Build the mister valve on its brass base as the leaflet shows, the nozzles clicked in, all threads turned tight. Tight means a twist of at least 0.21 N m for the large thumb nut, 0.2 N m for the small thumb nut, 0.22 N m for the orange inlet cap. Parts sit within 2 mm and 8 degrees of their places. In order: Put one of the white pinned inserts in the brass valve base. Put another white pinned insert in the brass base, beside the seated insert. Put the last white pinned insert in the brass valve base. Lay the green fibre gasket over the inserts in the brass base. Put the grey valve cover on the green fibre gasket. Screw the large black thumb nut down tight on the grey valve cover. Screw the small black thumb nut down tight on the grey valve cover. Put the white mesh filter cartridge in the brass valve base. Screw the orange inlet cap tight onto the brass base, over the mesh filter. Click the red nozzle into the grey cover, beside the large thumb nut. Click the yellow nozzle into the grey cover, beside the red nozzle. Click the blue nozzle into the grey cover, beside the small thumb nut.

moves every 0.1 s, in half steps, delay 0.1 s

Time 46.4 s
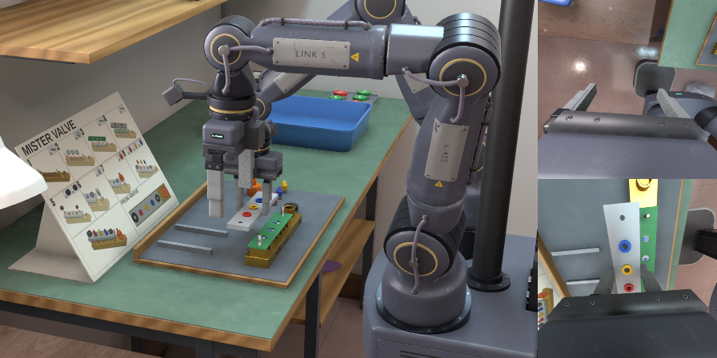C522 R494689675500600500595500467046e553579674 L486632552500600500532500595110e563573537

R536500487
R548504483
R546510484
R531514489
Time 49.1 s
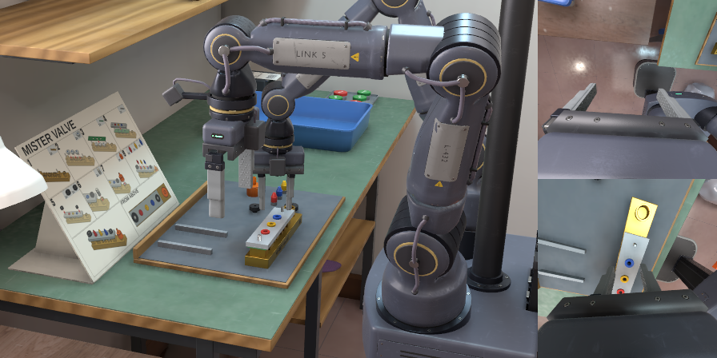C522 R506690684500600498599501510045e561576682 L487632552500600500532500595110e563573537

R534504611502392501500
R534510611502396501500
R533516609502402501500
R528520594502418501500
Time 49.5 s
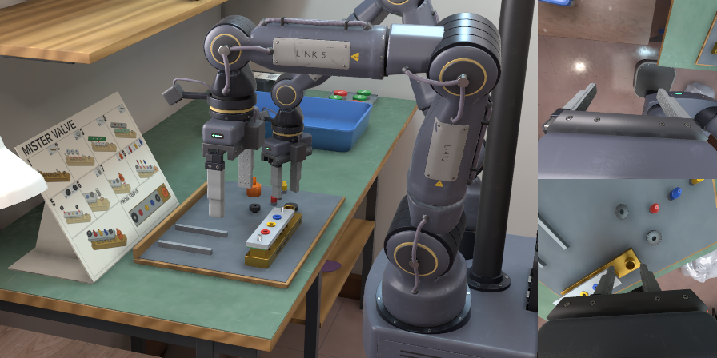C522 R512691707500600499567501574045e568578696 L487632552500600500532500595110e563573537

R524524577500436500500
R515522552500462500500
R511518531503482499500
R505510513502494501500
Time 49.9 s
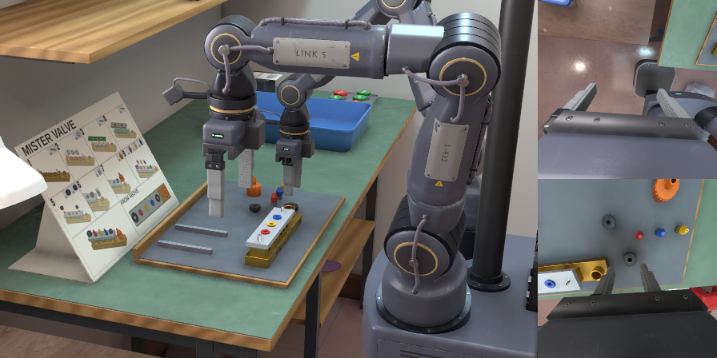C522 R516696722500600499534501594045e569582704 L487632552500600500532500595110e563573537

hold
R503498499500500500500
R501498498
hold
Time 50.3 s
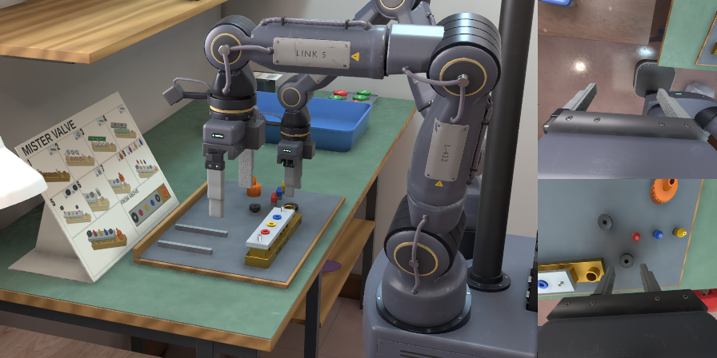C522 R516697722500600500532500595045e568582705 L487632552500600500532500595110e563573537

hold
hold
hold
hold
R501498498
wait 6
R501506498
R498516499
R500528500
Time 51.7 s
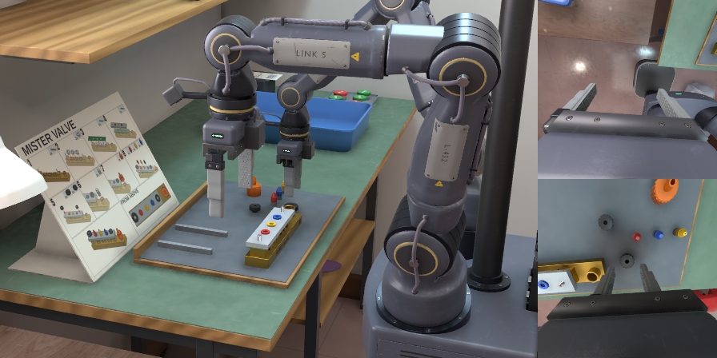C522 R516697722500600500532500595045e568582705 L487632552500600500532500595110e563573537

R500536500
R503542499
R500538500
R502524501
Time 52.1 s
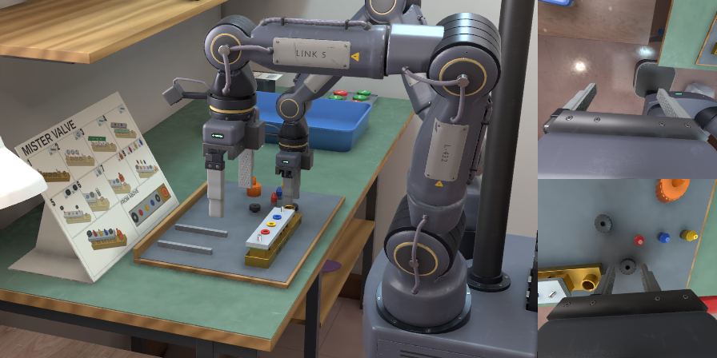C522 R516704722500600500532500595045e563586707 L487632552500600500532500595110e563573537

hold
hold
R501498498500500500481
hold
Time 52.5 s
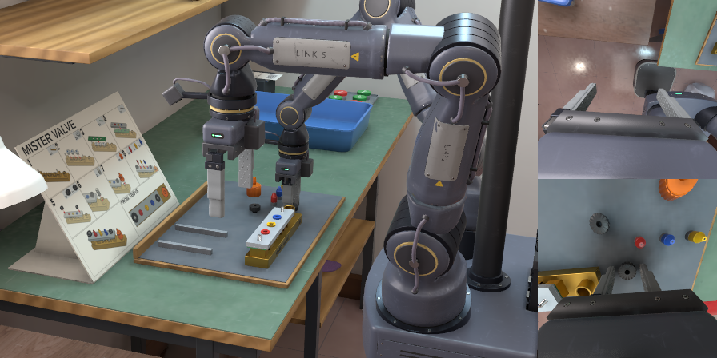C522 R516707722500600500532500595045e561587708 L487632552500600500532500595110e563573537

hold
hold
hold
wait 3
R503484499499498502500
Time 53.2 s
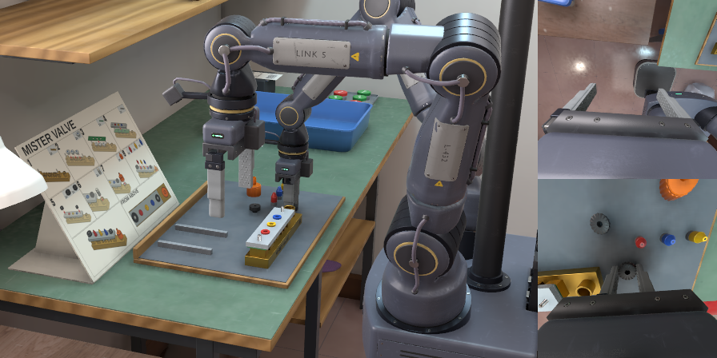C522 R515707722500600500532500595031e561587708 L487632552500600500532500595110e563573537

R502466496499492502500
R498444484502470501500
R491436468500444500500
R487436453500418500500
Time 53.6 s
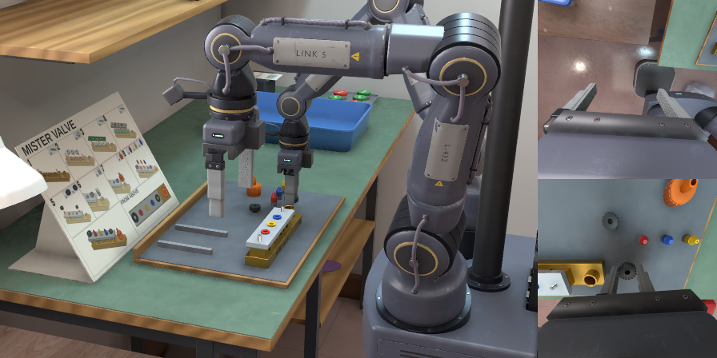C522 R515700720500600500519500598031e565584706 L487632552500600500532500595110e563573537

R487450447500406500500
R485462442500398500500
R485470442500394500500
R485478442500396500500
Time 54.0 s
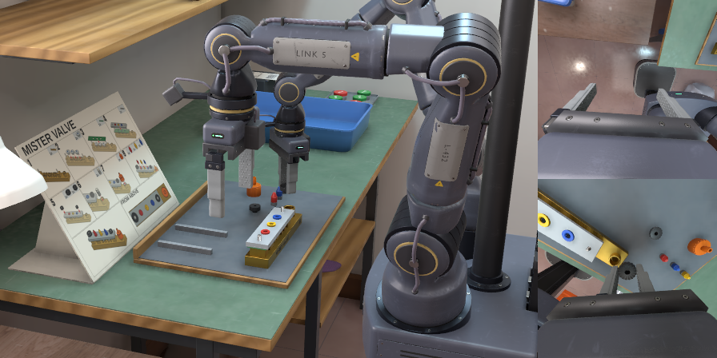C522 R512690709500600500454500589031e571581704 L487632552500600500532500595110e563573537

R485480442500396500500
R483484441500396500500
R483486441500394500500
R485490442499398502500
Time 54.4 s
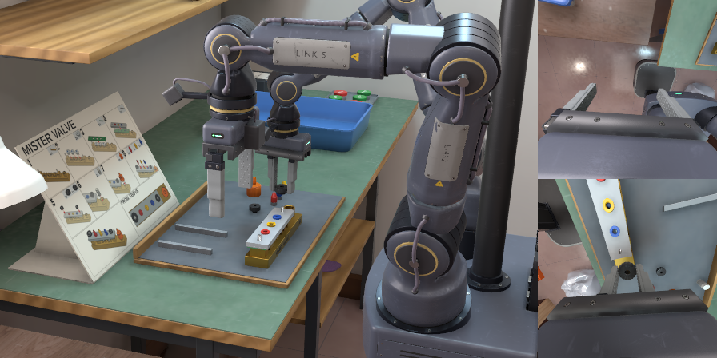C522 R509686697500600500406500534031e571581704 L487632552500600500532500595110e563573537

R486490440499398502500
R483492441500398500500
R483494441500398500500
R484496439500396500500
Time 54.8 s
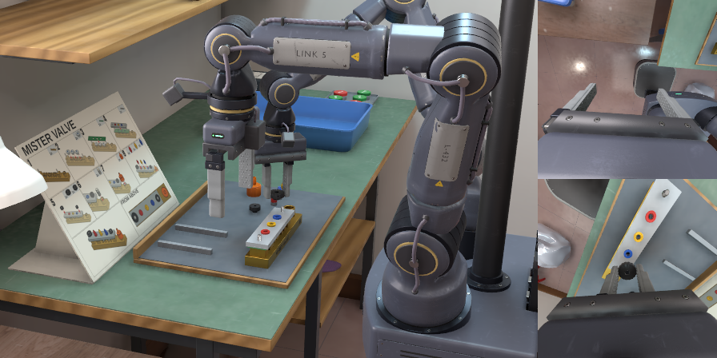C522 R505685685500600500407500462031e568582704 L487632552500600500532500595110e563573537

R484498439499398502500
R483500437499396502500
R483502437500398500500
R482506434500398500500
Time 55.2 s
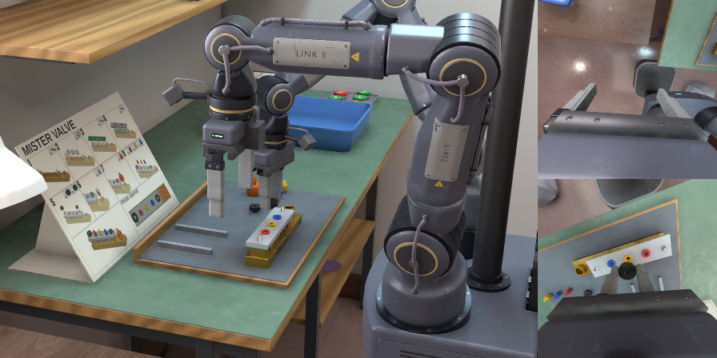C522 R502685672500600500456500410031e562585705 L487632552500600500532500595110e563573537

R482508434500402500500
R484510439499416502500
R487512449499434502500
R490514461499456502500
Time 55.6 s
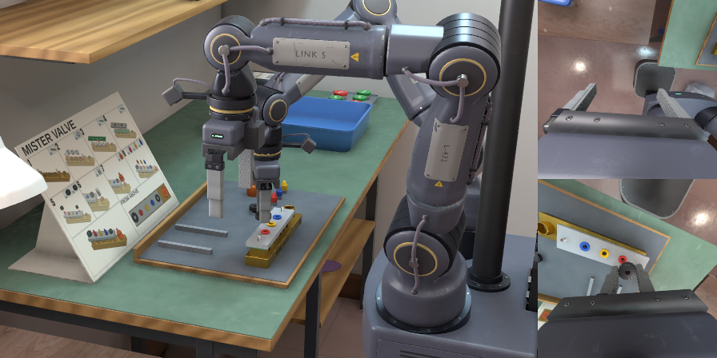C522 R499687660500600500518500402031e552591705 L486632552500600500532500595110e563573537

R494512474500476500500
R499506487500490500500
R500502494500496500500
hold
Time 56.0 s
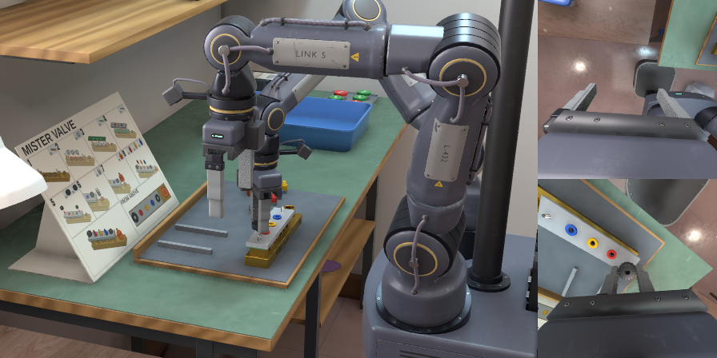C522 R497689655500600500535500406031e547594703 L486632552500600500532500595110e563573537

hold
hold
hold
hold
R504500502
hold
hold
R502498501
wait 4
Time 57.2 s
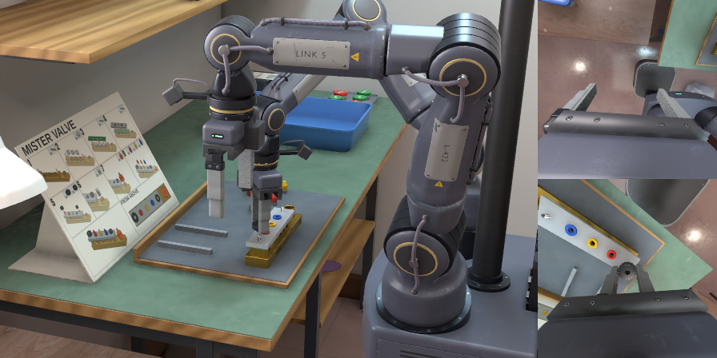C522 R497689655500600500534500406031e547594703 L486632552500600500532500595110e563573537

hold
R502504501500498500500
R502508501
R502512501
R502514501
R502514501
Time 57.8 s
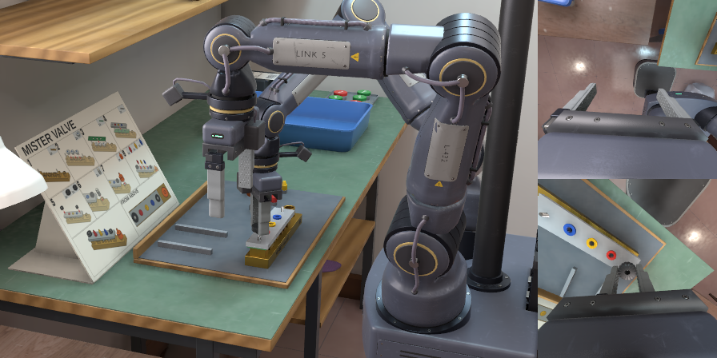C522 R497690655500600500535500406031e546594703 L486632552500600500532500595110e563573537

R502512501
R502508501
hold
hold
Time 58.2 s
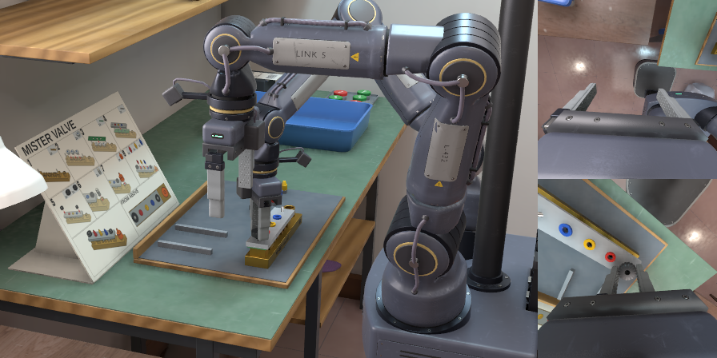C522 R497693655500600500535500406031e545595703 L486632552500600500532500595110e563573537

R502502501500550500500
R502502501500600500500
R502502501500626500500
R502502501500630500500
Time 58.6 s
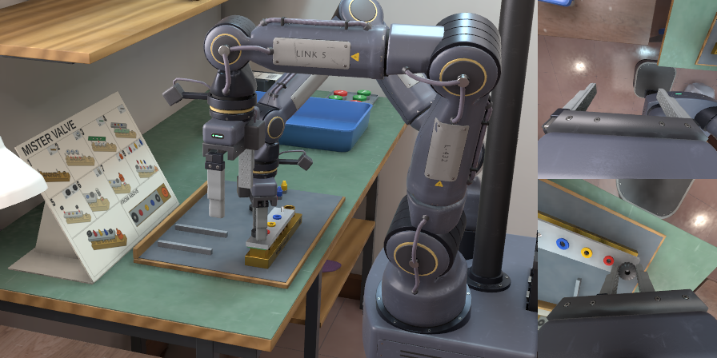C522 R497693655500600500505500400031e545593701 L487632552500600500532500595110e563573537

R502502501500628500500
R502502501500630500500e503482473
R502502501500628500500
R502502501500632500500
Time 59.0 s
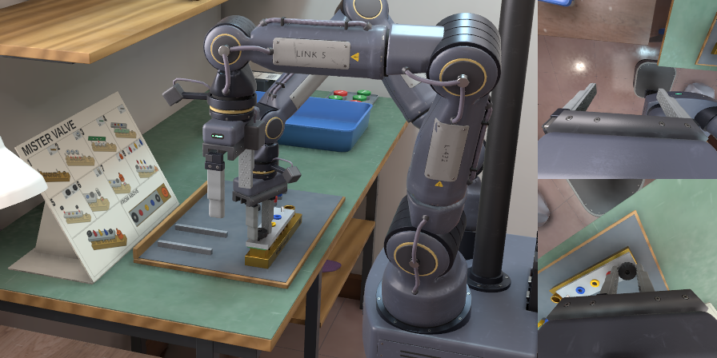C522 R497693655500600500425500434031e547589695 L486632552500600500532500595110e563573537

R503502503500630500500
R503502503499628502500
R503502503500628500500
R504502502500630500500
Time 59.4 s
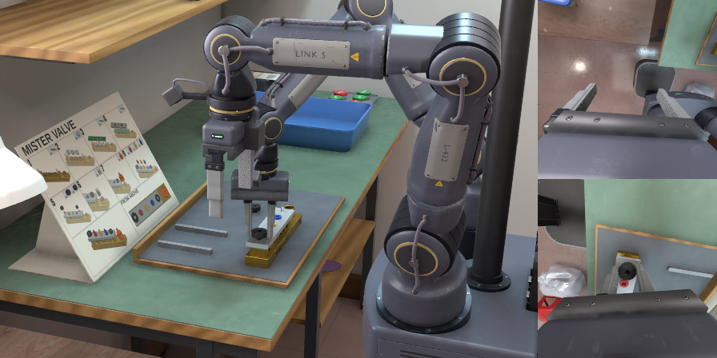C522 R497693655500600500402500517031e548585688 L486632552500600500532500595110e563573537

R504502502500630500500
R504502502500630500500
R504502502500630500500
R504502502500628500500
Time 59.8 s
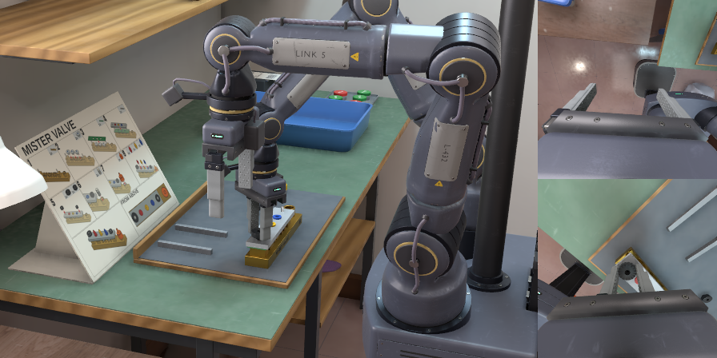C522 R497693655499600500453500588031e549582680 L486632552500600500532500595110e563573537

R504502502500628500500
R504502502500630500500
R504502502500628500500
R504502502500632500500
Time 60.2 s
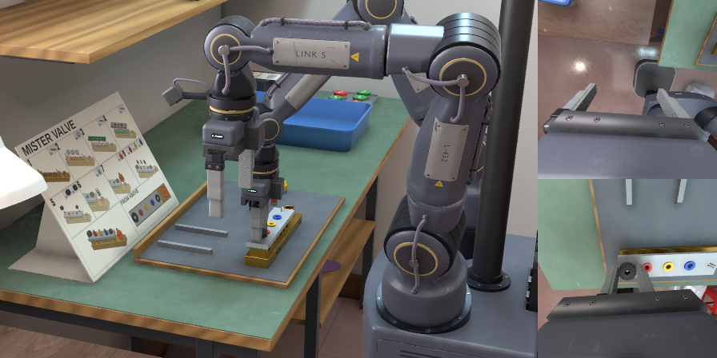C522 R497693655499600500538500593031e551579672 L486632552500600500532500595110e563573537

R504502502498632499500
R504502502500630500500
R504502502500630500500
R504502502500628500500
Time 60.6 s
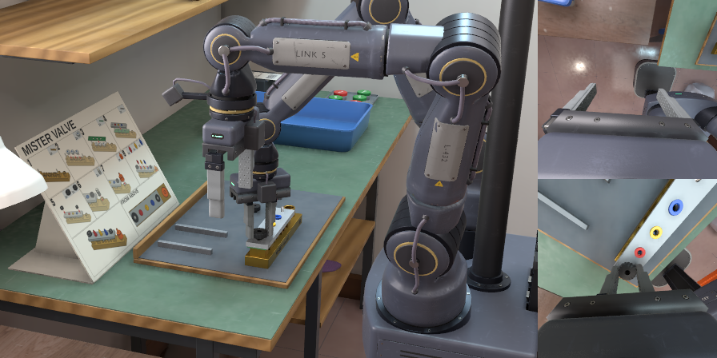C522 R497693655500600500597500526031e551578662 L486632552500600500532500595110e563573537

R504502502500630500500
R504502502500628500500
R504502502500630500500
R504502502500628500500
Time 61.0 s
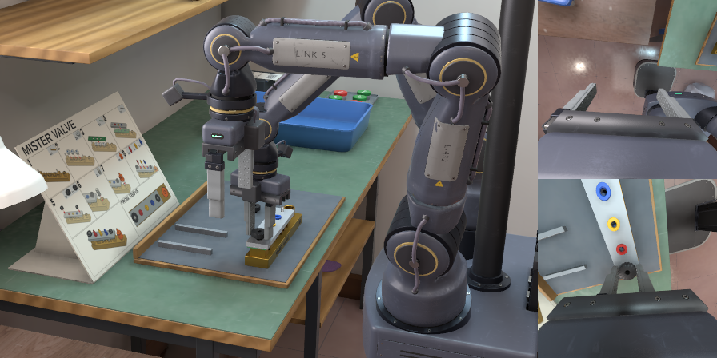C522 R497693655500600500581500442031e552579651 L486632552500600500532500595110e563573537

R504502502500628500500
R504504502500620500500e499530413
R501502503500578500500
R501502503502532501500
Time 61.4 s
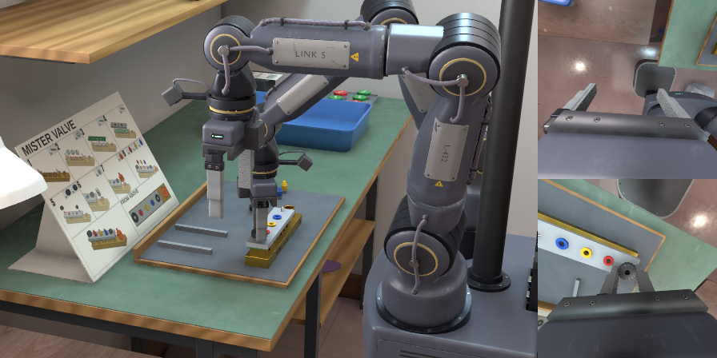C522 R497693655500600499506499400031e553582638 L486632552500600500532500595110e563573537

hold
hold
R501502503500500500510
Re497508486
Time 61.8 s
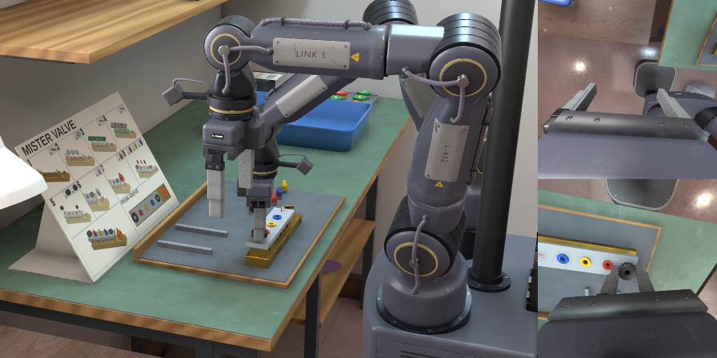C522 R497693655500600500492500400031e553584634 L487632552500600500532500595110e563573537

hold
hold
R504500502500498500500
R504498500500488500500e500504489
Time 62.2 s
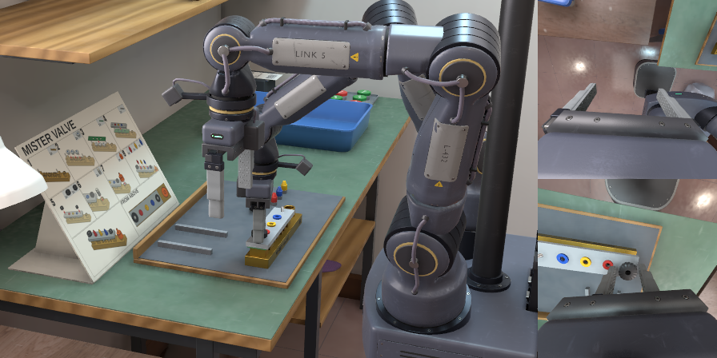C522 R497694655500600500493500400041e553585632 L486632552500600500532500595110e563573537

R503498499500472500500
R502498501500436500500
R501498503500400500500
R501498503500380500500
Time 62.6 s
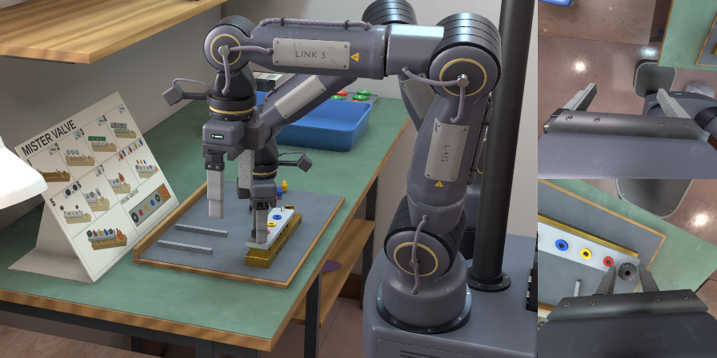C522 R497694655500600500524500403041e553584633 L486632552500600500532500595110e563573537

R502498501500378500500
R503498499500378500500
R502498501499376502500
R504498502500378500500
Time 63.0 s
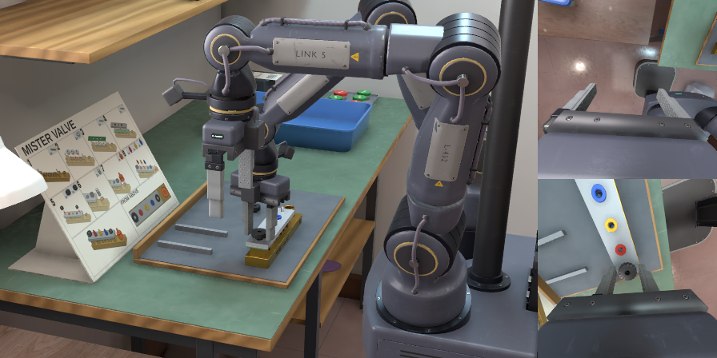C522 R497693655500600500590500456041e553580644 L486632552500600500532500595110e563573537

R504498502500378500500
R502498501500374500500
R502498501500376500500
R502500501500378500500
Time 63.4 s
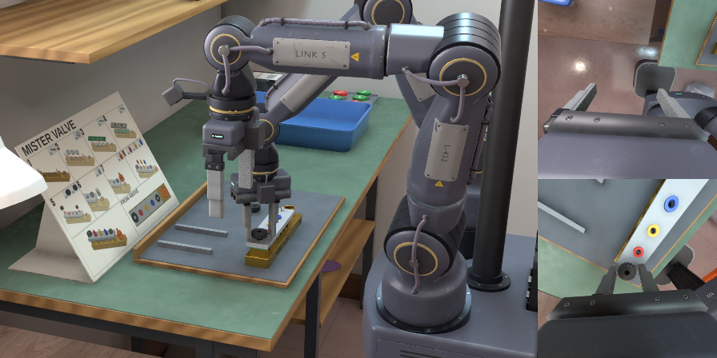C522 R497693655500600500591500541041e552579656 L486632552500600500532500595110e563573537

R502500501500378500500
R502500501500376500500
R502498501500378500500
R502498501500376500500
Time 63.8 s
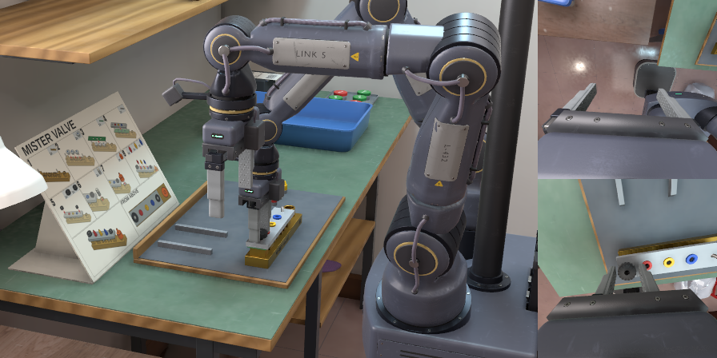C522 R497693655499600500528500596041e551579666 L486632552500600500532500595110e563573537

R502498501500378500500
R502498501500378500500
R502498501500376500500
R502500501500376500500
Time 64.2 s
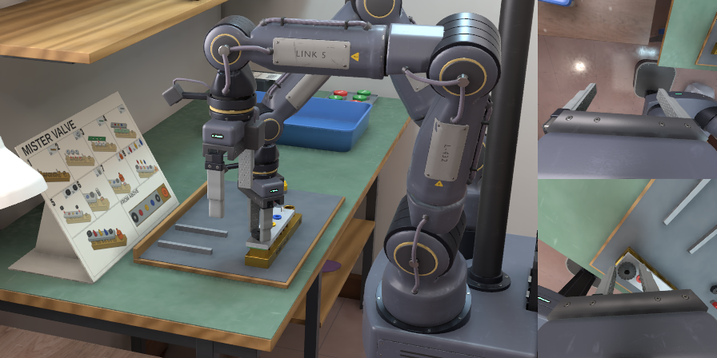C522 R497693655499600500444500583041e550580676 L486632552500600500532500595110e563573537

R504500500500378500500
R504500500500376500500
R502500501500378500500
R502500501502378501500
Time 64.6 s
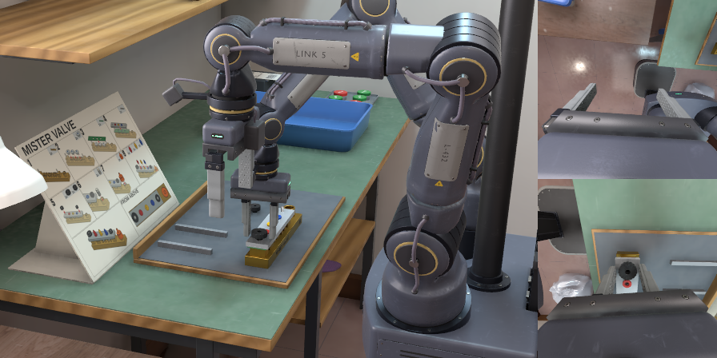C522 R497693655500600500401500511041e549583684 L486632552500600500532500595110e563573537

R502498501502376501500
R503498499500376500500
R502498501500376500500
R502500501500378500500
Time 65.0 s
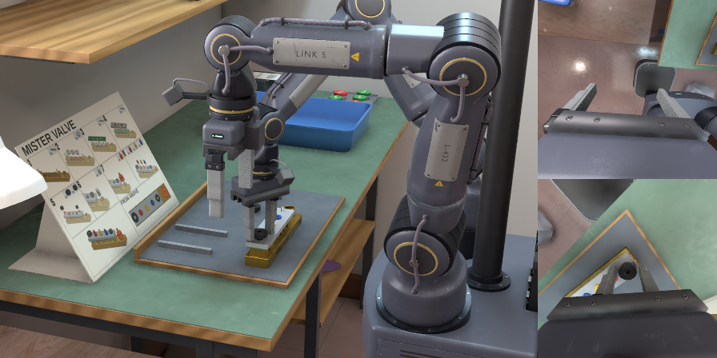C522 R497693655500600500427500431041e547587691 L487632552500600500532500595110e563573537

R502500501500376500500
R502500501500376500500
R502498501500384500485
R503498499500416500500
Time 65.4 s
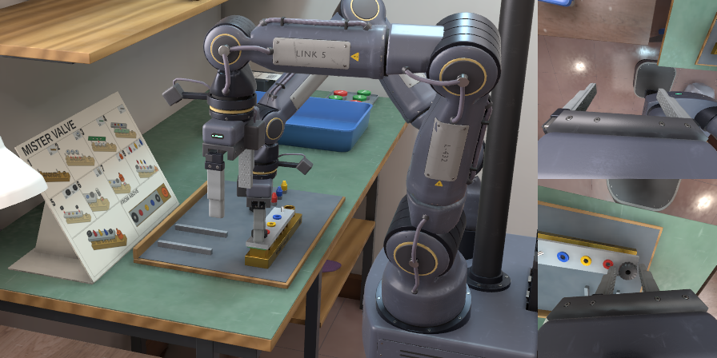C522 R497693655500600500515500401041e546592700 L486632552500600500532500595110e563573537

R502498501500454500500
hold
R502500501500506500500
R502500501500550500500
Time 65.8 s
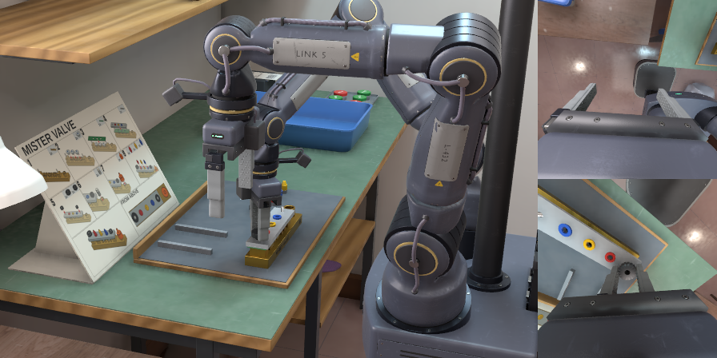C522 R497693655500600500535500406030e545594701 L487632552500600500532500595110e563573537

R502500501500594500500
R502500501500622500500
R502500501500628500500
R502500501500626500500
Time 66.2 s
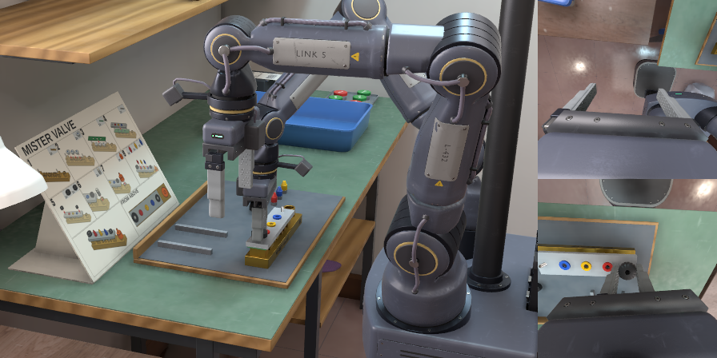C522 R497693655500600500470500405030e546590697 L487632552500600500532500595110e563573537

R502500501500626500500
R502500501500628500500
R504500502499630502500
R504500502499628502500
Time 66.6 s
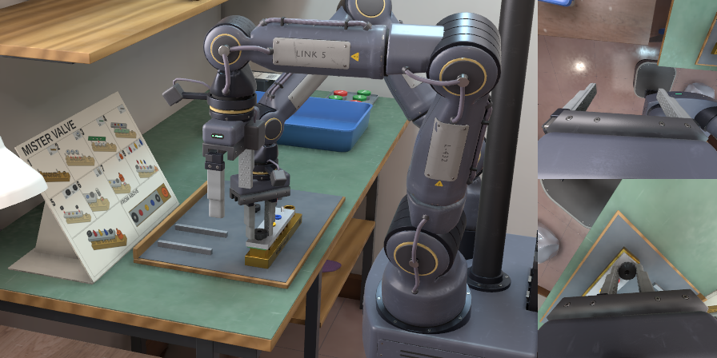C522 R497693655500600500407500463030e547586690 L486632552500600500532500595110e563573537

R504500502500630500500
R504500502500628500500
R504500502500626500500
R504500502500628500500
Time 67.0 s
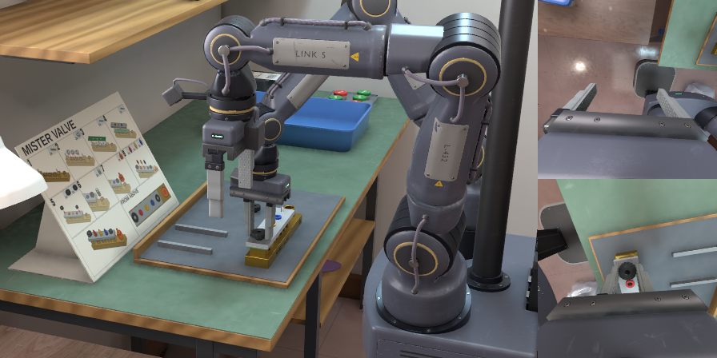C522 R497693655500600500413500549030e549583683 L486632552500600500532500595110e563573537

R504500502500630500500
R504500502500630500500
R504500502500628500500
R504500502500626500500
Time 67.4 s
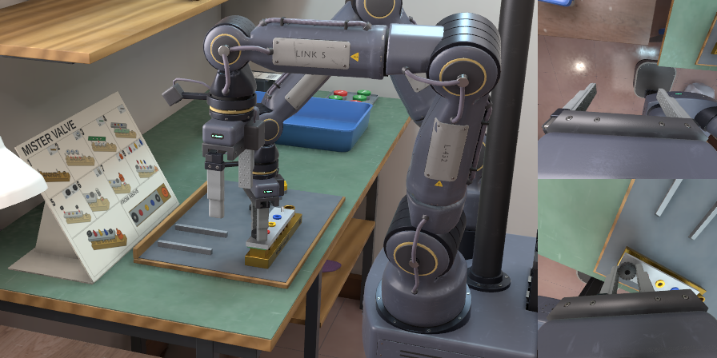C522 R497693655500600500495500600030e550580672 L486632552500600500532500595110e563573537

R504500502500628500500
R504500502500630500500
R504500502500628500500
R504500502500626500500
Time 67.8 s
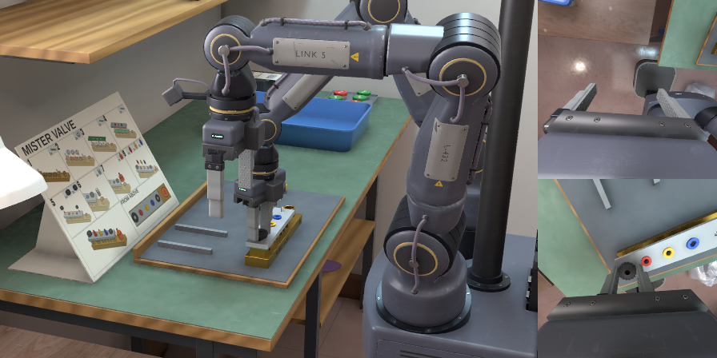C522 R497693655500600500576500565030e551578663 L486632552500600500532500595110e563573537

R504500502500626500500
R504500502500626500500
R504500502500628500500
R504502502500630500500
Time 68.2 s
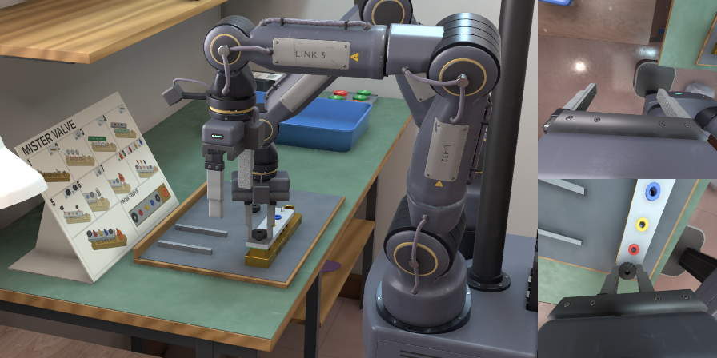C522 R497693655500600500600500493030e552579655 L486632552500600500532500595110e563573537

R504502502500628500500
R504502502500628500500
R504502502500628500500
R503502503500626500500
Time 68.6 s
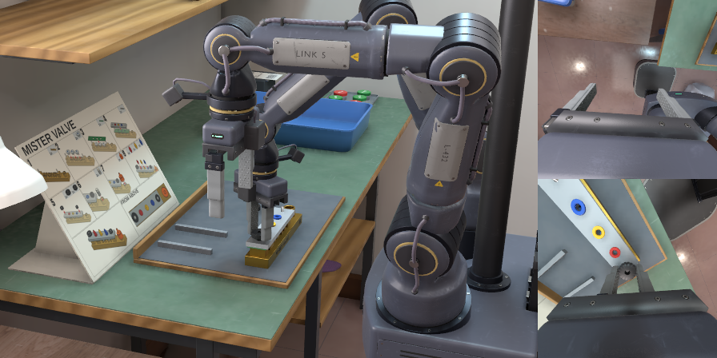C522 R497693655500600500557500418030e553581643 L486632552500600500532500595110e563573537

R503502503500620500500e498528432
R503500503500576500500
hold
hold
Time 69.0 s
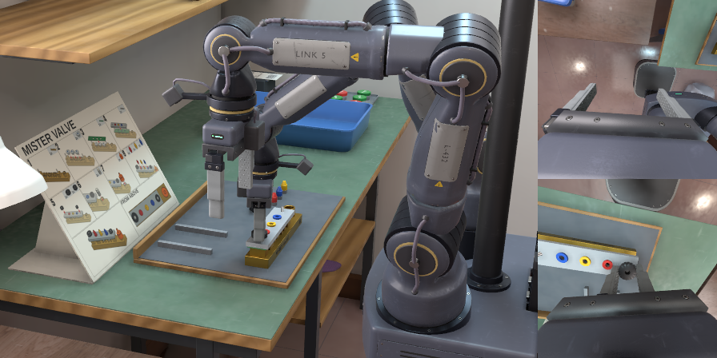C522 R497693655499600500492500400030e553585632 L486632552500600500532500595110e563573537

R503500503501500498500
hold
hold
R503500503500498500511
hold
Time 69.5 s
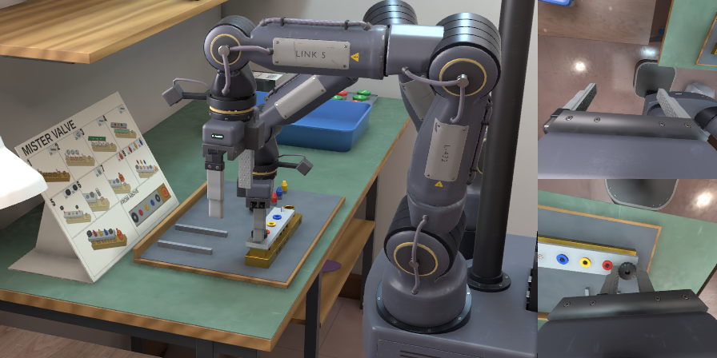C522 R497693655500600500492500400030e553585631 L486632552500600500532500595110e563573537

hold
hold
R503500499500498500500
R503500499500488500500
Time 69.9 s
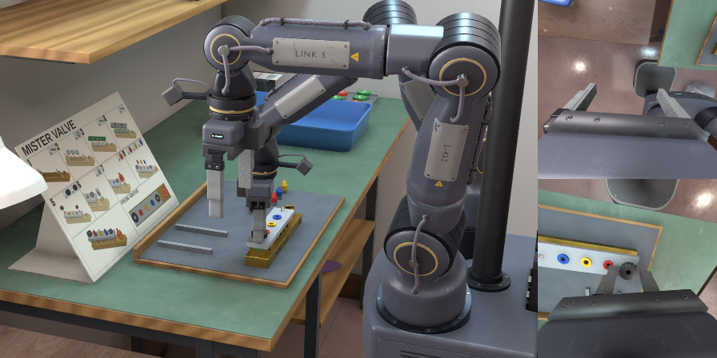C522 R497694655500600500492500400041e553585631 L486632552500600500532500595110e563573537

R502500501500470500500
R502498501500434500500
R502498501500400500500
R502498501500382500500
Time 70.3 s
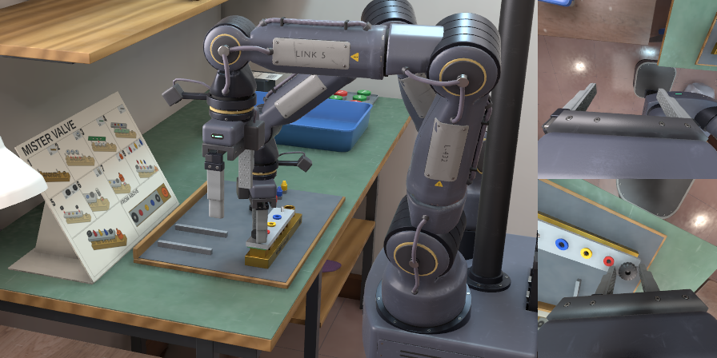C522 R497694655500600500524500403041e553584634 L486632552500600500532500595110e563573537

R504498502500378500500
R502498501500374500500
R502498501500376500500
R502498501500376500500
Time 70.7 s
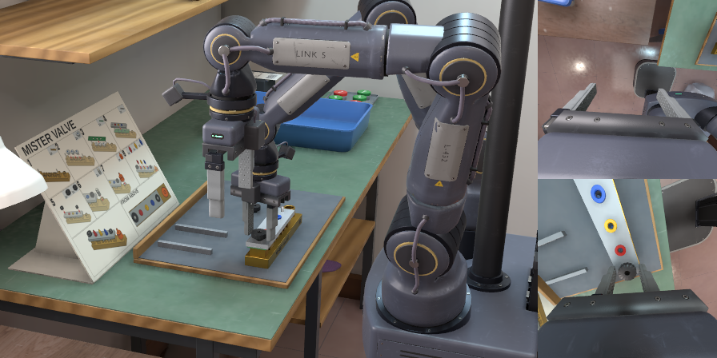C522 R497694655500600500589500455041e553580646 L486632552500600500532500595110e563573537

R504498502500376500500
R504498502500374500500
R502498501498378499500
R502500501498376499500
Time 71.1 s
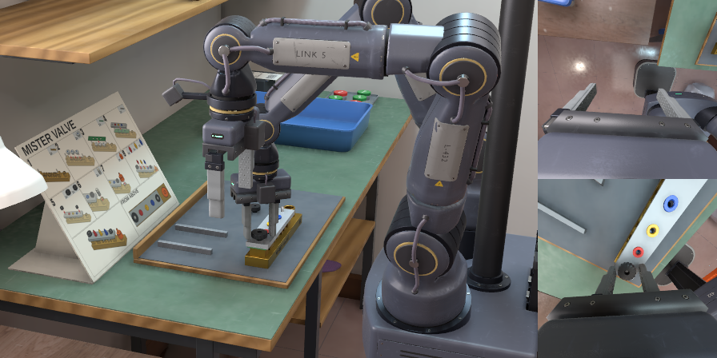C522 R497693655500600501591500541041e552579657 L486632552500600500532500595110e563573537

R502498501500378500500
R502498501500378500500
R503498499500378500500
R502500501500378500500
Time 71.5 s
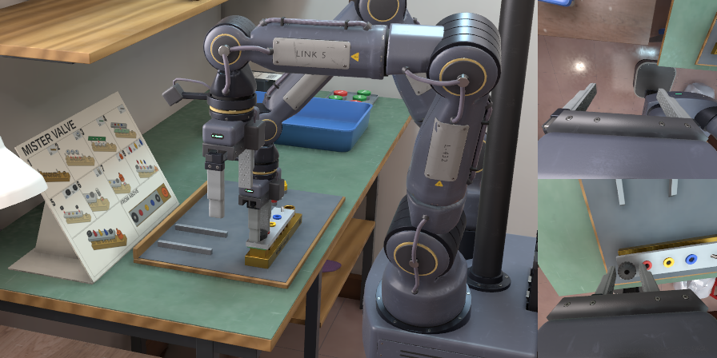C522 R497693655500600500517500598041e551579670 L486632552500600500532500595110e563573537

R502500501500378500500
R502498501500378500500
R502498501500376500500
R502500501500374500500
